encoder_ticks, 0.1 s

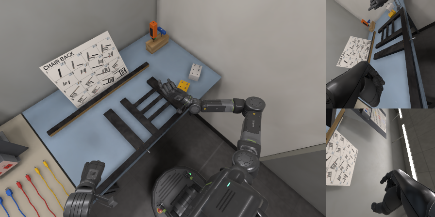R joints 68 73 -78 113 -76 -43 80, 592 -305 220, 96 -25 15, 14 84 52, 40, tips 15 9 125, 15 84 125, 6 44 74, -10 40 66, -21 39 60. L joints 76 63 -50 119 80 -74 -8, 480 231 152, 22 14 -97, -57 82 -1, 0, tips 21 -44 80, 17 -48 124, 6 -43 75, -10 -40 66, -22 -39 60. Torso joints 202. Base. Camera 279 90 930, 26 -35 -90, -71 -70 7
2817,2874,1159,3335,1183,1556,2953,40,15,9,125,15,84,125,6,44,74,-10,40,66,-21,39,60,2917,2764,1479,3402,2962,1203,1956,0,21,-44,80,17,-48,124,6,-43,75,-10,-40,66,-22,-39,60,202,0,0,2048

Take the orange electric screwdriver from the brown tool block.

2872,2865,1127,3243,1133,1622,2960,40,15,9,124,15,84,125,6,44,74,-10,40,66,-21,39,59,2919,2763,1480,3402,2964,1201,1957,0,21,-44,80,17,-48,125,6,-43,74,-10,-40,66,-22,-39,60,201,0,0,2048
